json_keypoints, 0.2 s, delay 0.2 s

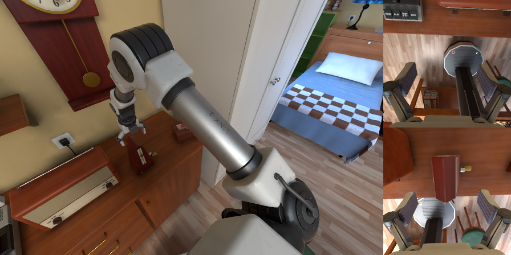R 651 -194 248, 17 -1 -99, 0 -100 1, 96. L 564 249 364, 0 0 -100, 0 -100 0, 96. Camera 116 -56 779, 51 -50 -69, -70 -72 0
{"right": {"points": [631.1, -193.0, 365.9, 651.1, -136.3, 246.9, 650.8, -252.3, 248.2]}, "left": {"points": [564.2, 248.6, 483.7, 564.0, 190.8, 363.6, 564.1, 306.8, 363.8]}}

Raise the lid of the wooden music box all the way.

{"right": {"points": [634.0, -189.7, 363.5, 655.0, -132.0, 245.2, 654.8, -248.0, 245.4]}, "left": {"points": [564.0, 248.5, 483.7, 563.9, 190.6, 363.7, 563.9, 306.6, 363.8]}}
